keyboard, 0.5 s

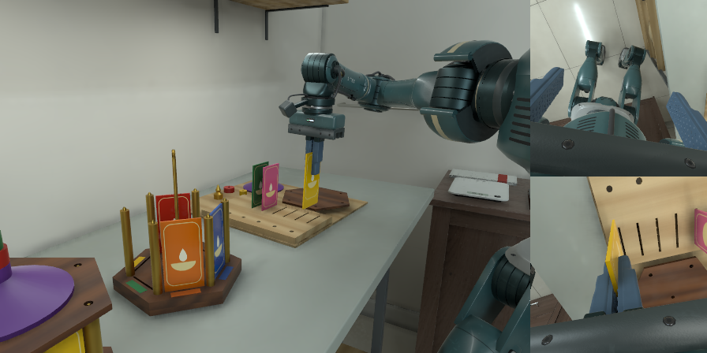R 105 199 818, -3 100 2, -79 -4 61, 2. L 223 -107 374, 0 100 0, -48 0 88, 110. Base. Camera 345, 0 26 97, 100 -1 0

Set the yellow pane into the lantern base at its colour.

R> x2 B 48 26 -0.4
